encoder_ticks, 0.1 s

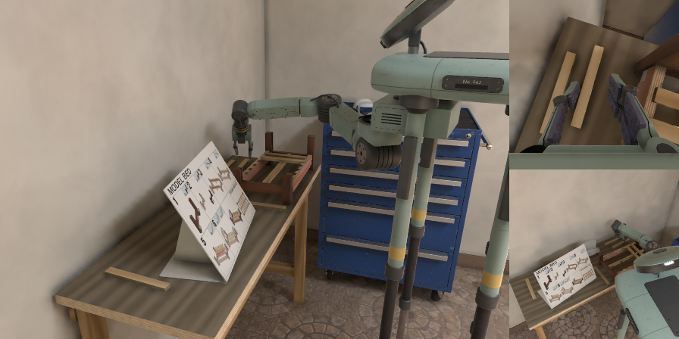R joints 47 101 -98 74 -106 83 87, 896 -213 88, 26 -42 -87, -85 -53 0, 48. Torso joints 620. Base. Camera -106 1187 660, 52 -77 -36, -83 -55 -2
2583,3201,929,2890,839,2989,3038,48,620,0,0,2048

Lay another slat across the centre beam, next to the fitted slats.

2520,3186,921,2785,854,3029,3082,48,620,0,0,2048
